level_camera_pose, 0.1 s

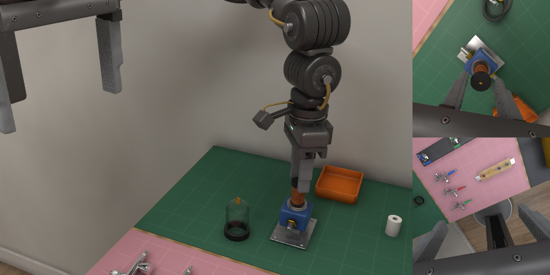R -135 150 385, 0 100 0, -61 0 -79, 110. L 175 432 695, 0 100 0, -9 0 100, 40. Camera 553, 0 45 89, 100 0 0
R466537346500600500439500421110 L544608424500600500491500600040

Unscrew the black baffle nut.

L544608424500600500502500600040
